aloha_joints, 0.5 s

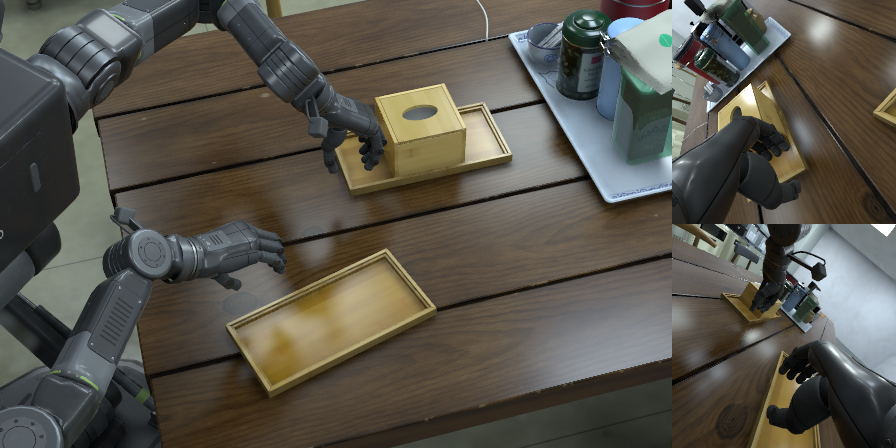R joints 84 14 -91 119 -148 52 -126, 364 172 841, 14 31 -94, 40 85 34, 45, tips 15 17 124, 21 76 125, 4 77 125, -12 78 122, -28 79 109. L joints -16 77 24 130 49 -92 78, 371 448 820, -8 -6 -99, -68 -72 10, 42, tips 15 -18 124, 21 -75 125, 4 -75 125, -12 -76 122, -27 -78 109. Torso joints 189. Camera 1062 -646 2077, -38 57 -73, 86 51 -5
[-0.272, 1.345, 0.416, 2.267, 0.858, -1.601, 1.358, 0.44, 0.015, -0.018, 0.124, 0.021, -0.075, 0.125, 0.004, -0.075, 0.125, -0.012, -0.076, 0.122, -0.027, -0.078, 0.109, 1.469, 0.245, -1.591, 2.080, -2.581, 0.908, -2.191, 0.47, 0.015, 0.017, 0.124, 0.021, 0.076, 0.125, 0.004, 0.077, 0.125, -0.012, 0.078, 0.122, -0.028, 0.079, 0.109, 0.189]

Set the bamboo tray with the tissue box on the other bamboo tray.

[-0.394, 1.187, 0.516, 2.284, 0.733, -1.586, 1.216, 0.43, 0.015, -0.018, 0.124, 0.021, -0.075, 0.125, 0.004, -0.075, 0.125, -0.012, -0.075, 0.122, -0.027, -0.078, 0.109, 1.437, 0.214, -1.608, 2.051, -2.616, 0.890, -2.191, 0.46, 0.016, 0.017, 0.124, 0.021, 0.076, 0.125, 0.004, 0.077, 0.125, -0.012, 0.078, 0.122, -0.027, 0.079, 0.109, 0.190]
